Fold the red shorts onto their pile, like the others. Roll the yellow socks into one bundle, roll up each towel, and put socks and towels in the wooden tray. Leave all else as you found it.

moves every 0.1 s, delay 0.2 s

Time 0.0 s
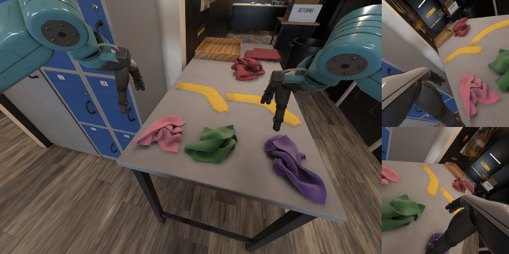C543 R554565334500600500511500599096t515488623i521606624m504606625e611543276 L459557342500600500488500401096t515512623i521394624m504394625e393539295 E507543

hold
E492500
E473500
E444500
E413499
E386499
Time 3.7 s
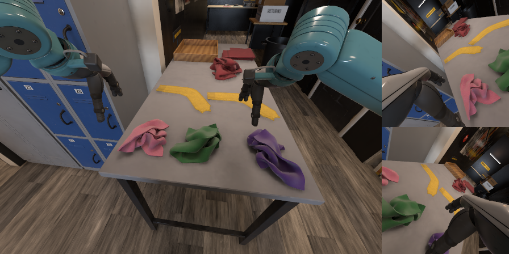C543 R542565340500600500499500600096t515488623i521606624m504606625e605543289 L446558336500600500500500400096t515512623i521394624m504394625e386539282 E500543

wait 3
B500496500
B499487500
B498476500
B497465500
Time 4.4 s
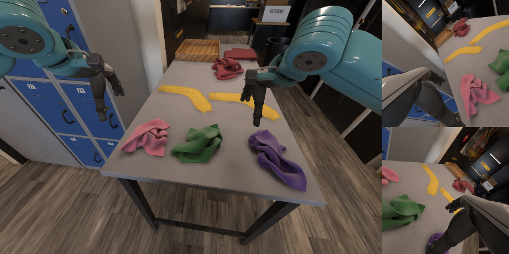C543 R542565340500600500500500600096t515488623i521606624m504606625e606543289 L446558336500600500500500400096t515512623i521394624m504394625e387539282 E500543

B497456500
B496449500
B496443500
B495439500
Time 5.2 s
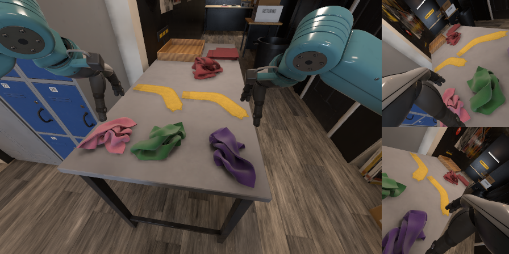C543 R542565340500600500500500600096t515488623i521606624m504606625e605543289 L446558336500600500500500400096t515512623i521394624m504394625e386539282 E500543

B496446500
B496453500
B497461500
B498470500
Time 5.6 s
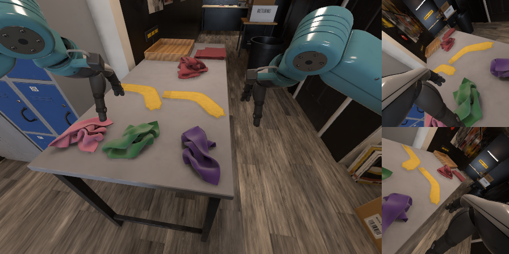C543 R542565340500600500500500600096t515488623i521606624m504606625e607543288 L446558336500600500500500400096t515512623i521394624m504394625e388539282 E500543

B498480500
B499490500
B500496502
B500494508
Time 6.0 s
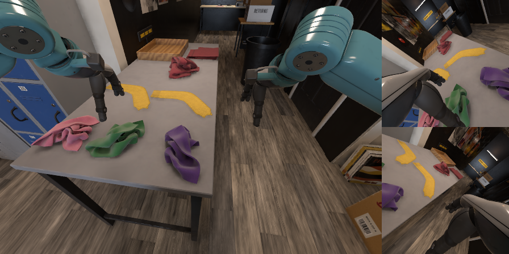C543 R542565340500600500500500600096t515488623i521606624m504606625e605543289 L446558336500600500500500400096t515512623i521394624m504394625e386539282 E500543

B500488516
B500481523
B501474530
B501469537
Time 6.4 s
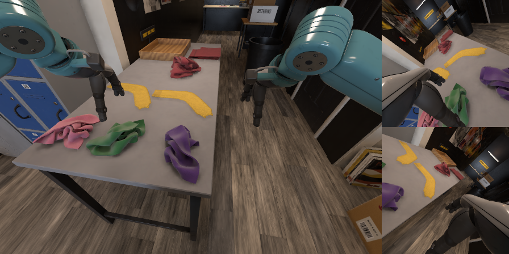C543 R542565340500600500500500600096t515488623i521606624m504606625e606543289 L446558336500600500500500400096t515512623i521394624m504394625e386539282 E500543

B501464543
B502459549
B502454554
B503450559
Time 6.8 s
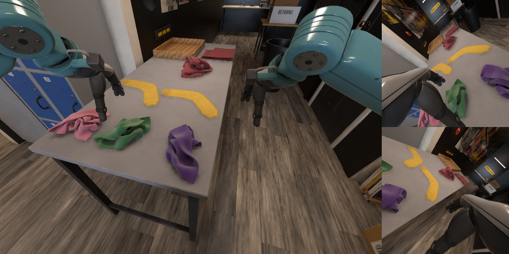C543 R542565340500600500500500600096t515488623i521606624m504606625e605543289 L446558336500600500500500400096t515512623i521394624m504394625e386539282 E500543

B503447564
B504444569
B504441573
B504438575
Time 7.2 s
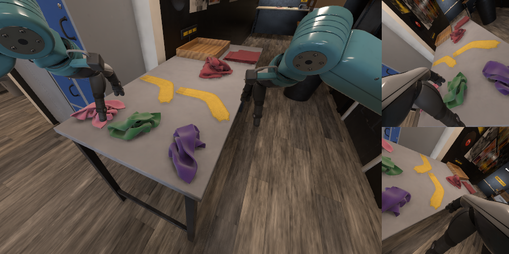C543 R542565340500600500500500600096t515488623i521606624m504606625e606543292 L446558336500600500500500400096t515512623i521394624m504394625e387539279 E500543

B505436577
B505434579
B505433581
B505433581
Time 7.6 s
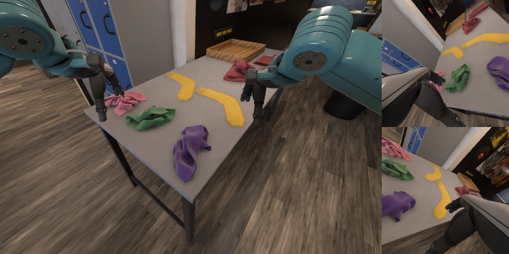C543 R542565340500600500500500600096t515488623i521606624m504606625e605543289 L446558337500600500500500400096t515512623i521394624m504394625e386539282 E500543

B505434580
B505435580
B505436578
B504438576
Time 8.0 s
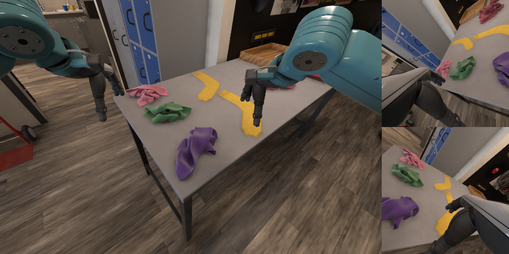C543 R542565340500600500500500600096t515488623i521606624m504606625e606543292 L446558336500600500500500400096t515512623i521394624m504394625e387539279 E500543

B504440573
B504442569
B503446565
B503450561
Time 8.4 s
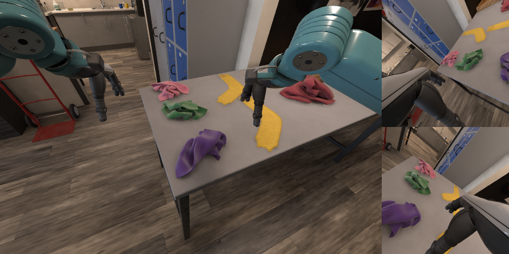C543 R542565340500600500500500600096t515488623i521606624m504606625e606543292 L446558337500600500500500400096t515512623i521394624m504394625e387539279 E500543

B502454556
B502459550
B502464544
B501469538
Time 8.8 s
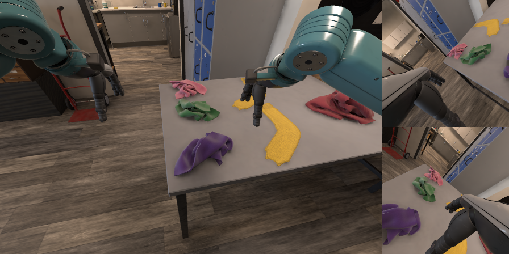C543 R542565340500600500500500600096t515488623i521606624m504606625e606543291 L446558336500600500500500400096t515512623i521394624m504394625e387539280 E500543

B500474531
B500480524
B500486517
B500492510
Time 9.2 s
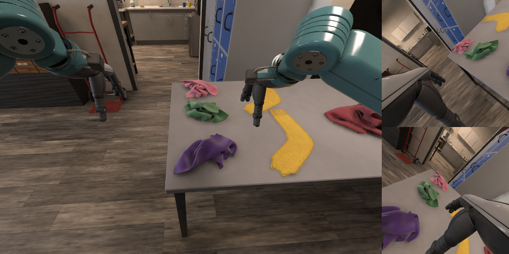C543 R542565340500600500500500600096t515488623i521606624m504606625e605543289 L446558336500600500500500400096t515512623i521394624m504394625e386539282 E500543

B500496504
B500496500
B501492499
B501486500
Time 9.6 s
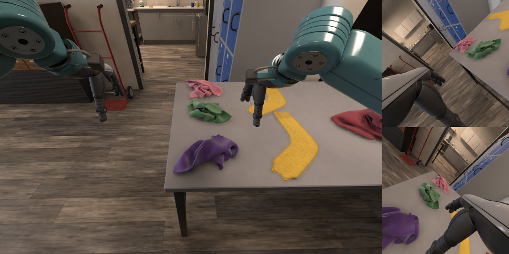C543 R542565340500600500500500600096t515488623i521606624m504606625e605543289 L446558336500600500500500400096t515512623i521394624m504394625e386539282 E500543

B501480500
B502474500
B502469500
B503465500
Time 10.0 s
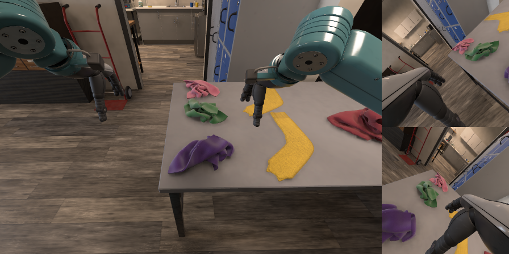C543 R542565340500600500500500600096t515488623i521606624m504606625e605543289 L446558336500600500500500400096t515512623i521394624m504394625e386539282 E500543

B503461500
B503456500
B503452500
B504448500
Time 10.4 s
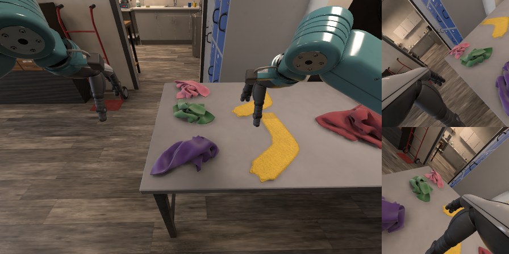C543 R542565340500600500500500600096t515488623i521606624m504606625e605543289 L446558336500600500500500400096t515512623i521394624m504394625e386539282 E500543

B504445500
B504442500
B504438500
B504435500
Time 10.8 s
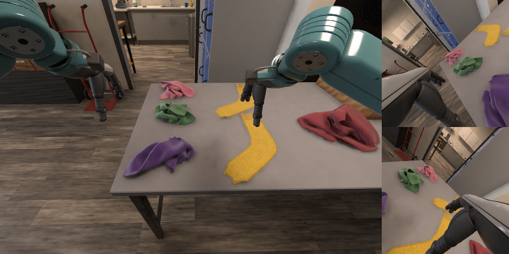C543 R542565340500600500500500600096t515488623i521606624m504606625e609543289 L446558336500600500500500400096t515512623i521394624m504394625e390539282 E500543

B505434500
B505432499
B505431499
B505430500
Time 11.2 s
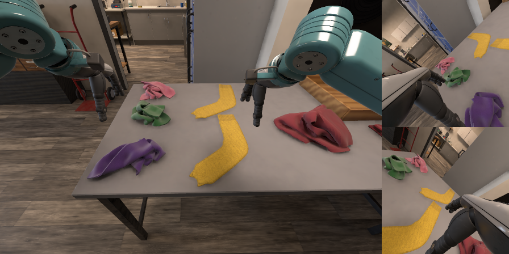C543 R542565340500600500500500600096t515488623i521606624m504606625e605543289 L446558336500600500500500400096t515512623i521394624m504394625e386539282 E500543

B505429500
B505428500
B505429500
B505430500
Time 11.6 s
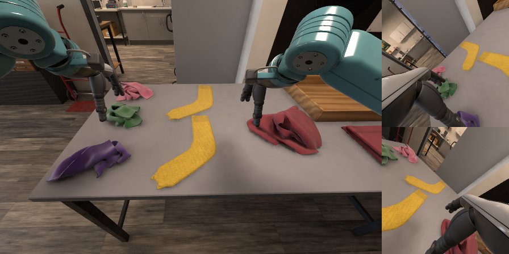C543 R542565340500600500500500600096t515488623i521606624m504606625e609543289 L446558336500600500500500400096t515512623i521394624m504394625e390539282 E500543

B505431500
B505432500
B504434499
B504436499
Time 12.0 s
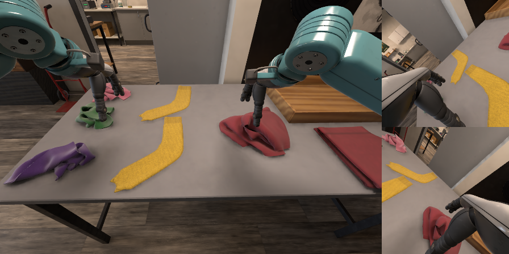C543 R542565340500600500500500600096t515488623i521606624m504606625e609543289 L446558336500600500500500400096t515512623i521394624m504394625e390539282 E500543

B504439500
B504442500
B504446500
B504449500
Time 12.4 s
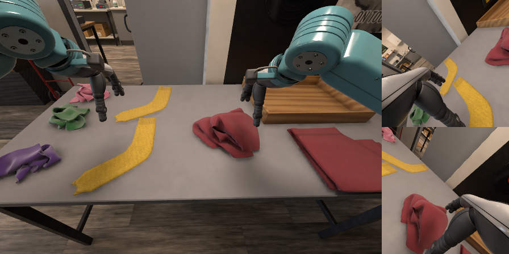C543 R542565340500600500500500600096t515488623i521606624m504606625e608543289 L446558336500600500500500400096t515512623i521394624m504394625e389539282 E500543

B504453500
B503457500
B502462500
B502466500
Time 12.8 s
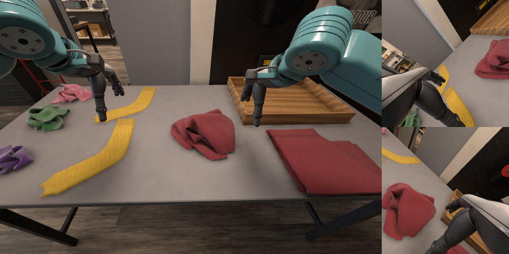C543 R542565340500600500500500600096t515488623i521606624m504606625e607543289 L446558336500600500500500400096t515512623i521394624m504394625e388539282 E500543

B502471500
B502476500
B502482500
B501487500
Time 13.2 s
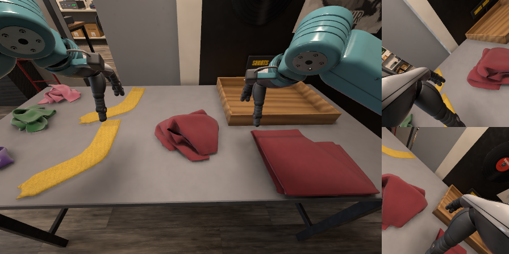C543 R542565340500600500500500600096t515488623i521606624m504606625e605543289 L446558336500600500500500400096t515512623i521394624m504394625e386539282 E500543

B500492500
hold
hold
hold
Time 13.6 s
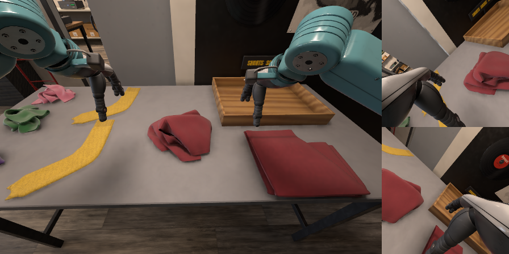C543 R542565340500600500500500600096t515488623i521606624m504606625e605543289 L446558336500600500500500400096t515512623i521394624m504394625e386539282 E500543

hold
hold
hold
L500501500m500501500
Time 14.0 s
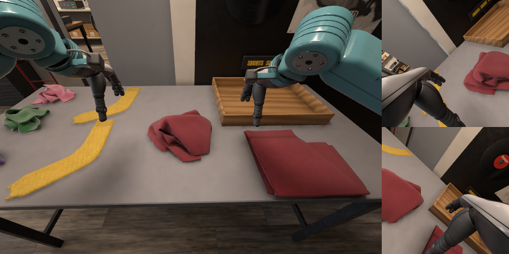C543 R542565340500600500500500600096t515488623i521606624m504606625e605543289 L446558336500600500500500400096t515512623i521394624m504394625e386539282 E500543

L501506500500497500500t500494501i500506501m500506500
L502513500500494500500t500489501i500511501m500512500
L504522500500490500500t500488501i500512501m500512500
L506528501500488500500t500487500i500512500m500512500
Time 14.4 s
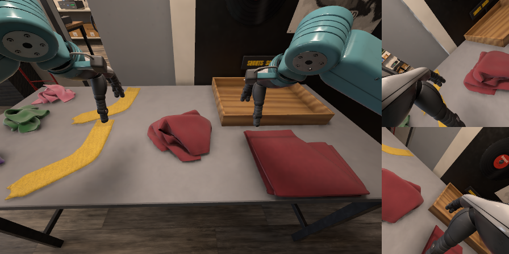C543 R542565340500600500500500600096t515488623i521606624m504606625e605543289 L446559337500600500503500400096t515509624i521399625m504398625e386540282 E500543

L508531502500487500500t500488500i500511500m500512500
L510532502500486500500t500488500i500511500m500512500
L512532502500486500500t500498500i500500499m500501500
L514533503500486500500t500491500i500505500m500502500e518512513
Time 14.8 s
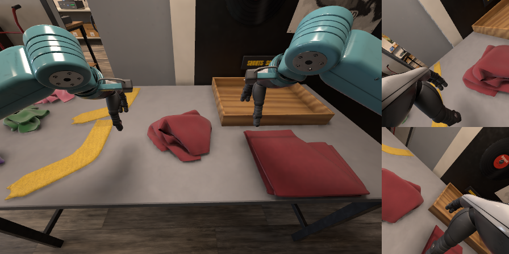C543 R542565340500600500500500600096t515488623i521606624m504606625e605543289 L449572337500600500521500402064t515493624i521414626m504414625e389544285 E500543

L516534503500486500500t500499500i500502500m500503500e519506513
L518534504500487500500t500496500i500505500m500505500e522506514
L520533506500487500500i500502500m500501500e525508514
L521533507500488500500t500486498i500509499m500503499e528506515
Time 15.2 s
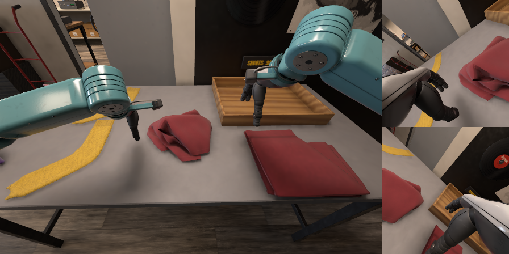C543 R542565340500600500500500600096t515488623i521606624m504606625e605543289 L457588338500600500543499410053t515487625i521419625m504419625e399550292 E500543

L523530509501489500500t500499500i500502500m500502500e530507514
L524527510501490500500t500495500i500504500m500504500
L521521509500493500500t500506501i500497501m500501501
L516515507500495500500t500504500i500498500
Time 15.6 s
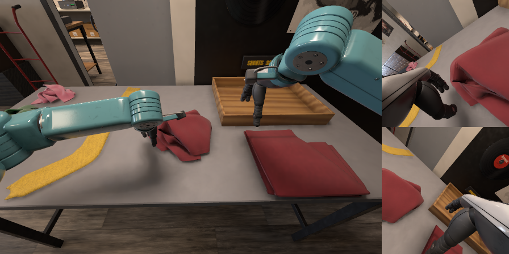C543 R542565340500600500500500600096t515488623i521606624m504606625e605543289 L467601342500600500558500419043t515481624i521424625m504422625e412554298 E500543

L508508504m500499500
hold
hold
hold
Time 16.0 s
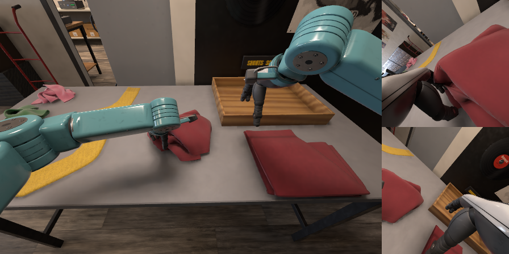C543 R542565340500600500500500600096t515488623i521606624m504606625e605543289 L471605344500600500562500421048t515485624i521422625m504422625e418557299 E500543

hold
L500502500
L500504500
L500505500
L500505500
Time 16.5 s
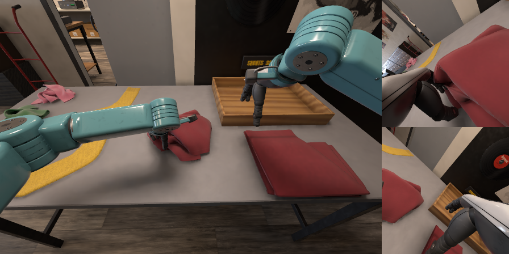C543 R542565340500600500500500600096t515488623i521606624m504606625e605543289 L471606344500600500562500421048t515485624i521422625m504421625e417557299 E500543

L500506500
L500506499
L500506499
L500505500
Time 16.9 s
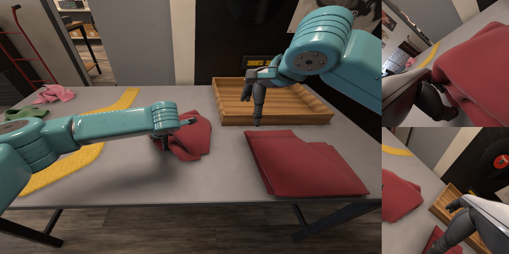C543 R542565340500600500500500600096t515488623i521606624m504606625e605543289 L471608344500600500562500421048t515485624i521422625m504421625e418558299 E500543

L500505501
L501505500
hold
L500501500
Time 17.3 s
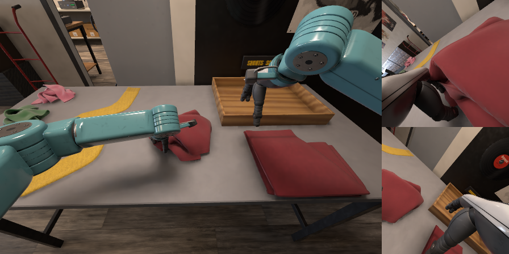C543 R542565340500600500500500600096t515488623i521606624m504606625e605543289 L471611344500600500562500421048t515485624i521422625m504422625e418559299 E500543

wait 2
L501500501
L502500502
L503501502
L503502502i500499500
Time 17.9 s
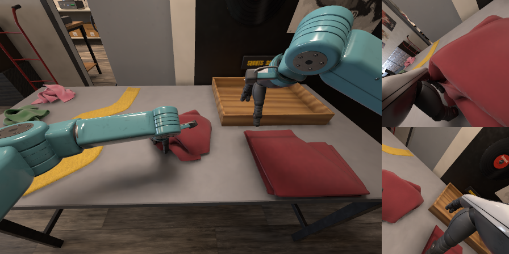C543 R542565340500600500500500600096t515488623i521606624m504606625e605543289 L471611345500600500562500421048t515485624i521422625m504422625e418560299 E500543

L502503502
L501504501
L500505500i501499501
L500500500500500500500
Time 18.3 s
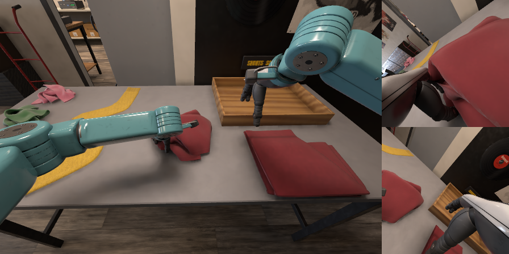C543 R542565340500600500500500600096t515488623i521606624m504606625e605543289 L472611345500600500562500421048t515485624i521422625m504422625e419560299 E500543

Li501499501
hold
hold
hold
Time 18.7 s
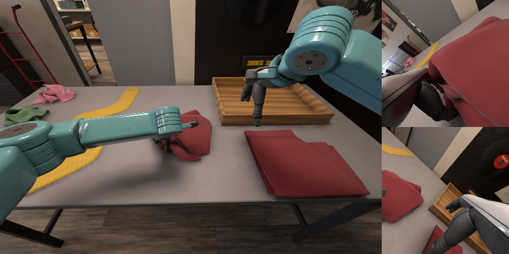C543 R542565340500600500500500600096t515488623i521606624m504606625e605543289 L472611345500600501562501421048t515485624i521422626m504421625e419560299 E500543

hold
hold
L500502500499500500500
Li500500499
hold
L500503500
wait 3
Lt500496500i500503501m500504500
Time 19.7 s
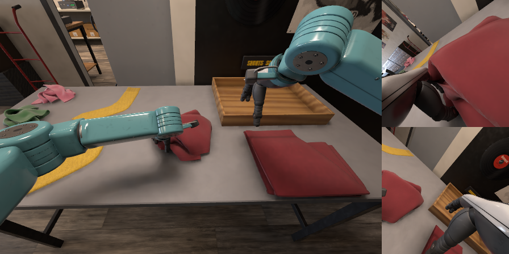C543 R542565340500600500500500600096t515488623i521606624m504606625e605543289 L472611345500600500562500421048t515485624i521422625m504422625e419560299 E500543

Lt500495500i500504501m500505500
Li500505500m500505500
L500503499t500496500i500505500m500505500
Lt500496500i500506500m500505500
Lm500505500
Lt500496500i500506500m500505500
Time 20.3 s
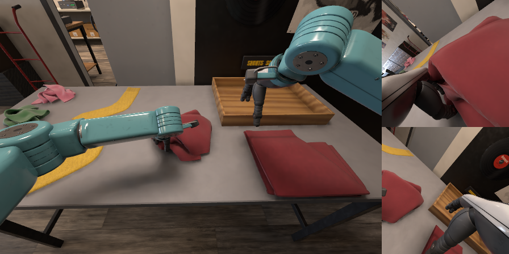C543 R542565340500600500500500600096t515488623i521606624m504606625e605543289 L472611346500600501562501421039t515480624i521425625m504427625e419560299 E500543

Lt500496500i500506500m500505500
Lt500496500i500506500m500505500
Lt500496500i500506500m500505500
Lt500496500i500507500m500505500
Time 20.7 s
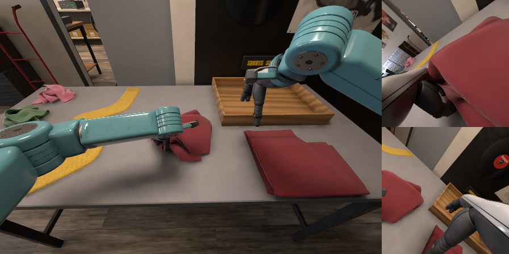C543 R542565340500600500500500600096t515488623i521606624m504606625e605543289 L472611346500600501562501421029t515476624i521430626m504433625e419560299 E500543

Lt500496500i500507500m500505500
Lt499496500i500507499m500505500
L500503499t499495500i500508499m500506500
Lt500495500i500507500m500506500
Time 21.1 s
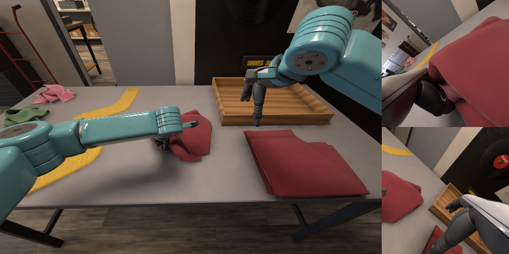C543 R542565340500600500500500600096t515488623i521606624m504606625e605543289 L472611346500600501562501421019t516472624i521435626m504439626e419560299 E500543

Lt500494500i500506500m500506500
Lt500494500i500507500m500506500
Lt500494499i500508499m500507499
Lt500493499i500508499m500507499
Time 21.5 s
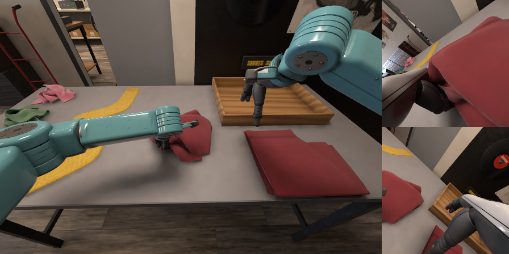C543 R542565340500600500500500600096t515488623i521606624m504606625e605543289 L472611345500600501562500421007t515467625i521443626m504446626e419560299 E500543

Lt500493499i500508498
Lt499493499
Lt500488496i499508497m500505497
Lt502476491i498516493m501510495
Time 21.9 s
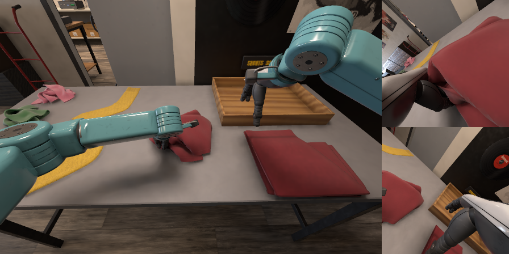C543 R542565340500600500500500600096t515488623i521606624m504606625e605543289 L472611345500600500562500421000t516464625i521449626m504450627e419560299 E500543

Lt504465483i497523488m501514492
Lt504465483i497524488
hold
hold
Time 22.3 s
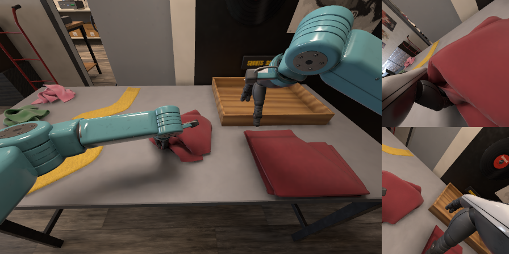C543 R542565340500600500500500600096t515488623i521606624m504606625e605543289 L472611346500600500562500421000t516463625i522450626m505453625e419560299 E500543

hold
hold
hold
hold
L500504500
L500503500
L500503499
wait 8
L499499499
L498494498
L496487497
L495483497
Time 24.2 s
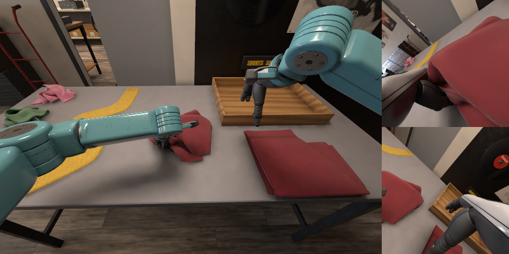C543 R542565340500600500500500600096t515488623i521606624m504606625e605543289 L472611345500600500562500421000t516463625i522450626m505453625e419560299 E500543

L493482496e490485500
L492483495e490478501
L489483494e489477500
L488485493e487479498
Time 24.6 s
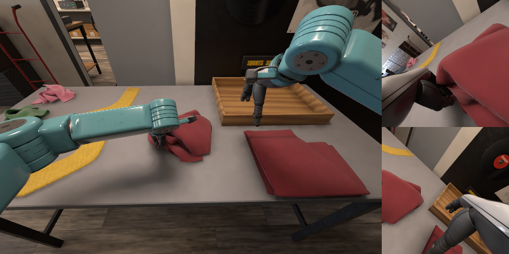C543 R542565340500600500500500600096t515488623i521606624m504606625e605543289 L469604343500600500562500421000t516463625i522450626m505453625e415553299 E500543

L486487493e485480496
L486489493e485481495
L489491494e488487496
L492494495e492494497
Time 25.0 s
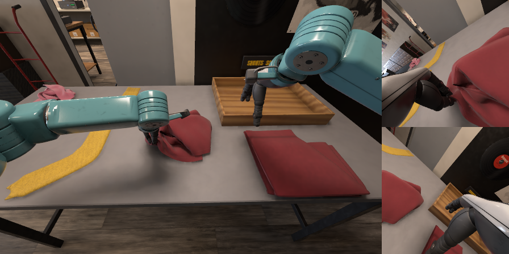C543 R542565340500600500500500600096t515488623i521606624m504606625e605543289 L464598340500600500562500421000t516463625i522450626m505453625e409545298 E500543

hold
L498499499
L500500500
hold
